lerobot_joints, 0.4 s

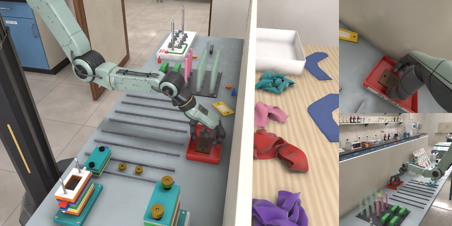R joints 41 23 74 7 -60 -12, 603 -392 29, 0 0 -100, 87 -50 0, 57, tips 20 17 149, 31 94 150, 8 93 150, -13 52 68. Torso joints 681. Base. Camera 263 -1124 731, 21 78 -59, 96 -27 -1
{"j1.pos": 40.5, "j2.pos": 22.6, "j3.pos": 74.2, "j4.pos": 7.5, "j5.pos": -60.4, "j6.pos": -12.0, "grip.pos": 50, "thumb_x.pos": 20.0, "thumb_y.pos": 17.0, "thumb_z.pos": 148.6, "index_x.pos": 31.3, "index_y.pos": 94.0, "index_z.pos": 149.9, "middle_x.pos": 7.9, "middle_y.pos": 92.6, "middle_z.pos": 149.7, "ring_x.pos": -13.4, "ring_y.pos": 51.6, "ring_z.pos": 67.6, "t1.pos": 680.7, "forward.pos": 0.0, "left.pos": 0.0, "turn_left.pos": 0.0}

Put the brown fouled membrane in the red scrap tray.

{"j1.pos": 40.5, "j2.pos": 22.8, "j3.pos": 77.4, "j4.pos": 7.2, "j5.pos": -63.7, "j6.pos": -11.5, "grip.pos": 56, "thumb_x.pos": 20.3, "thumb_y.pos": 12.1, "thumb_z.pos": 147.6, "index_x.pos": 31.2, "index_y.pos": 94.2, "index_z.pos": 150.0, "middle_x.pos": 8.3, "middle_y.pos": 95.6, "middle_z.pos": 150.8, "ring_x.pos": -13.3, "ring_y.pos": 51.7, "ring_z.pos": 67.6, "t1.pos": 680.7, "forward.pos": -0.1, "left.pos": 0.0, "turn_left.pos": 0.0}
